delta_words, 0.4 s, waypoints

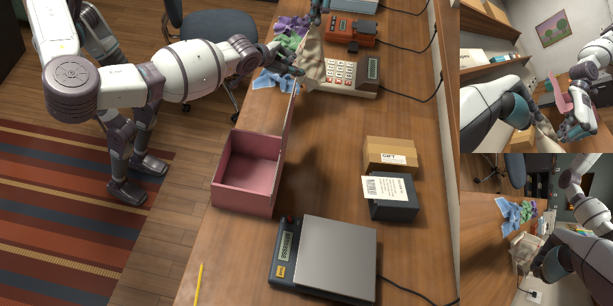R 212 801 1043, 84 54 -3, 4 0 100, 0, tips 16 52 152, 29 61 154, 9 55 80. L 245 653 1088, -12 89 -43, -10 42 90, 0, tips 11 -58 149, 28 -49 150, 9 -56 78. Base. Camera 1743, 0 75 66, 100 0 0

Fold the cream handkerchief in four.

R left 3 up 2 away 1 open 1t507517494i500484493m500501499 L open 1t513489497i501507497m500500500 B500500500
